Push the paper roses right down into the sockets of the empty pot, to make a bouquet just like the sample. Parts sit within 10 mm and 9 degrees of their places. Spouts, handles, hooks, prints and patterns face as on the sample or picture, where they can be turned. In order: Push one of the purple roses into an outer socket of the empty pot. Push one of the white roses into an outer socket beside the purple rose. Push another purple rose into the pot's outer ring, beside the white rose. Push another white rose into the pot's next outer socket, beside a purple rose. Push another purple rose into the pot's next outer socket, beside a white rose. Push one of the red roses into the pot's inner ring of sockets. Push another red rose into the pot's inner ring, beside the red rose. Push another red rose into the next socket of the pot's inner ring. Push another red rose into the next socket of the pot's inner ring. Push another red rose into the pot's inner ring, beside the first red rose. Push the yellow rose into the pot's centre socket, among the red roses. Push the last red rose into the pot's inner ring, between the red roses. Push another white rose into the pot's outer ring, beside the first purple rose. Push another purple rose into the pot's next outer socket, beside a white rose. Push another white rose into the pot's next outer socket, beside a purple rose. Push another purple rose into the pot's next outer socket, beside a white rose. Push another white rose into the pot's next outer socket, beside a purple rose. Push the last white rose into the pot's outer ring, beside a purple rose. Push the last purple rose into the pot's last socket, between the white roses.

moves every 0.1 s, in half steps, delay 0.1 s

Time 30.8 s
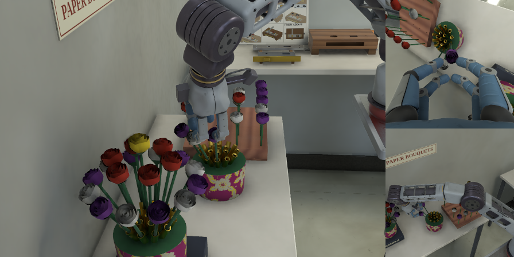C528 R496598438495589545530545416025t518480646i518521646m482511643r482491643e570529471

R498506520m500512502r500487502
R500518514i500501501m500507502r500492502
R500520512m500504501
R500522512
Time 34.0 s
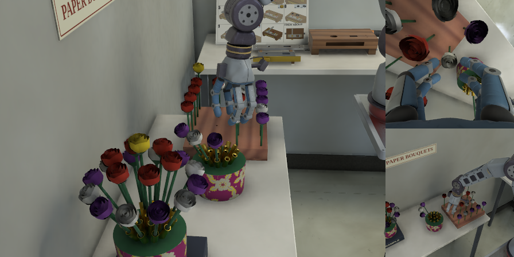C528 R514621495488599492552500414040t518472646i518528647m482528646r482472646e589495517

hold
R500502500t500502500i500496500m500497500r500503500
R500504500t500504500i500495500m500496500r500505500
Ri500495500m500496500
Rt500504500i500495500m500496500r500504500
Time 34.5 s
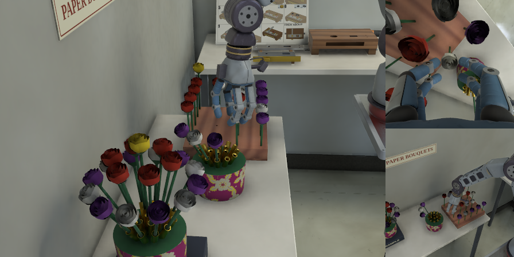C528 R514622495488599493552500414033t518475646i518525647m482525646r482475646e588495517

Rt500504500m500496500r500504500
Rt500502500i500495499m500496499r500504499
R500498500t500505499i500490497m500492498r500508498
R500494500t500508497i500486495m500489496r500511496
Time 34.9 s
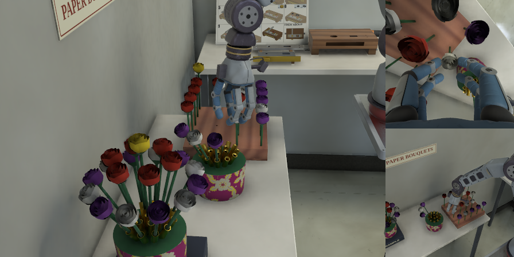C528 R514622495488599493552500414028t518478646i518522647m482520646r482480646e588495517

R500482500i500488496
R500468500t500510497i500487496m500493498r500508498
R500444498502500502500
R502424492504500502500i500487496
